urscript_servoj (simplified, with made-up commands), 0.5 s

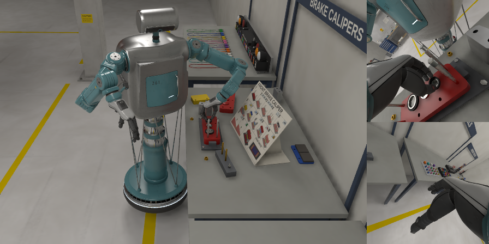R joints 73 47 -23 85 58 -96 4, 584 -387 317, 0 0 -100, 98 18 0, 96, tips 15 -12 123, 21 106 124, 4 106 125. L joints 52 57 -59 117 100 -78 -71, 333 193 80, 0 0 -100, 50 86 0, 19, tips 15 -30 124, 23 -64 125, 6 -65 125. Torso joints 300. Base. Camera 1670 -779 1074, -73 44 -53, 51 86 1
right: servoj([1.2685, 0.8220, -0.4050, 1.4792, 1.0091, -1.6793, 0.0739])
right: rq_move(0)
right: set_thumb([0.015, -0.012, 0.123])
right: set_index([0.021, 0.106, 0.124])
right: set_middle([0.004, 0.106, 0.125])
left: servoj([0.9131, 1.0006, -1.0356, 2.0354, 1.7500, -1.3653, -1.2401])
left: rq_move(203)
left: set_thumb([0.015, -0.030, 0.124])
left: set_index([0.023, -0.064, 0.125])
left: set_middle([0.006, -0.065, 0.125])
set_torso([0.300])
set_base([0.000, 0.000, 0.0000])

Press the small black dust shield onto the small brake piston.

right: servoj([1.2710, 0.8192, -0.4072, 1.4746, 1.0071, -1.6786, 0.0725])
left: servoj([0.8797, 0.9830, -1.0531, 1.9917, 1.7183, -1.3419, -1.2829])
left: set_thumb([0.015, -0.029, 0.124])
left: set_index([0.024, -0.064, 0.125])
left: set_middle([0.006, -0.063, 0.125])
